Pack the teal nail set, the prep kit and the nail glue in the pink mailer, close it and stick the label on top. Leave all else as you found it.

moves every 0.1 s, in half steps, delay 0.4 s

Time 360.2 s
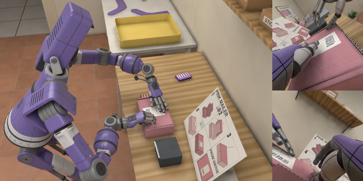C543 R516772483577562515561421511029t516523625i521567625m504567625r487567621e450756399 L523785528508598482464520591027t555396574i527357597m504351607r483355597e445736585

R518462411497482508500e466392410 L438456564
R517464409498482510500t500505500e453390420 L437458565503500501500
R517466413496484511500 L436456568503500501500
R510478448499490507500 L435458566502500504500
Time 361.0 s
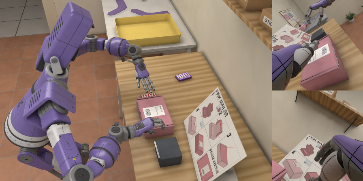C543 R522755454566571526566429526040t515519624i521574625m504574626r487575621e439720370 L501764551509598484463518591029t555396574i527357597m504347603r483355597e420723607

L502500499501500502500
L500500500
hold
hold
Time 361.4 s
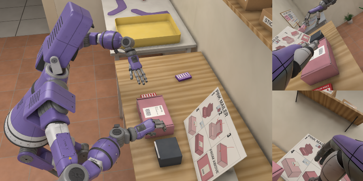C543 R522754454565571527566429526040t515519624i521574625m504574626r487575621e439720369 L495760557508598484463518591029t555396574i527357597m504347603r483355597e415720609

hold
hold
R499502498
hold
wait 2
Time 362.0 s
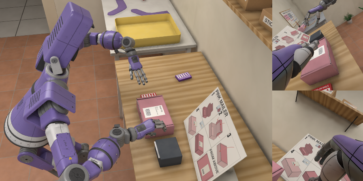C543 R522755454565571527566429526040t515519624i521574625m504574626r487575621e439720370 L495760557507599484462517591029t555396574i527357597m504347603r483355597e415720609

hold
hold
hold
hold
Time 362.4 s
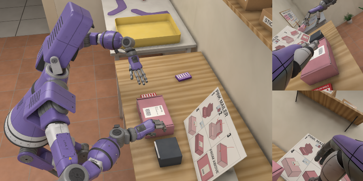C543 R522755453565571527566429526040t515519624i521574625m504574626r487575621e439720369 L495760557507599484462517591029t555396574i527357597m504347603r483355597e415720609

hold
hold
hold
hold
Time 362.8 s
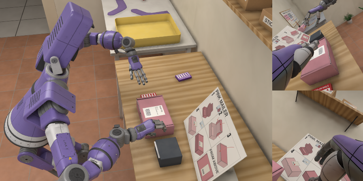C543 R522755453565571527566429526040t515519624i521574625m504574626r487575621e439720369 L495760557507599484462517591029t555396574i527357597m504347603r483355597e415720609

done
